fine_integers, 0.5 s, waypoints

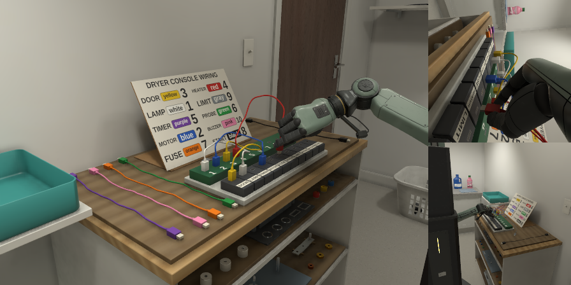R 186 -515 947, 7 -77 -64, 98 -6 19, 3, tips 23 41 148, 23 71 150, 8 54 76, -13 52 67. Base. Camera 1051 -76 1267, -74 -59 -32, -62 78 0
18567,-51500,94726,17790,15328,-6351,284,2316,4096,14806,2295,7130,14971,838,5450,7565,-1350,5183,6718,0,0,0

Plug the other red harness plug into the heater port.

18498,-51596,94170,16453,16477,-7103,0,2642,7213,13464,2648,4242,13704,839,5452,7558,-1346,5138,6758,17,0,2
